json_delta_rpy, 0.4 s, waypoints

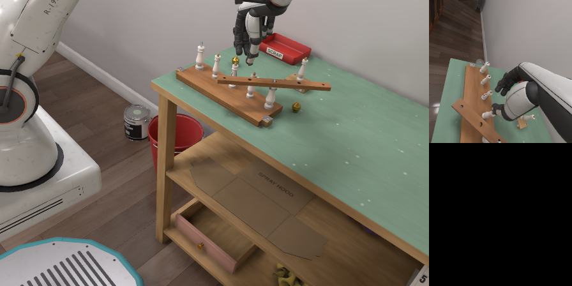R 701 -33 967, 2 -1 -100, 47 88 0, 34, tips 21 38 177, 33 94 178, 9 94 178, -14 58 92, -30 55 84. Camera -98 -655 1462, 58 50 -64, 72 -69 11

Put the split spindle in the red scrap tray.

{"arm": {"position": {"x": -3.4, "y": 31.5, "z": -24.6}, "rotation": {"roll": 1.0, "pitch": 1.7, "yaw": 3.4}, "thumb": {"thumb_x": 0.1, "thumb_y": 0.1, "thumb_z": 0.0}, "index": {"index_x": 0.0, "index_y": 0.1, "index_z": 0.0}, "middle": {"middle_x": -0.1, "middle_y": 0.0, "middle_z": -0.1}, "ring": {"ring_x": 0.0, "ring_y": -1.2, "ring_z": 1.3}, "little": {"little_x": 0.6, "little_y": 0.3, "little_z": 0.5}}}
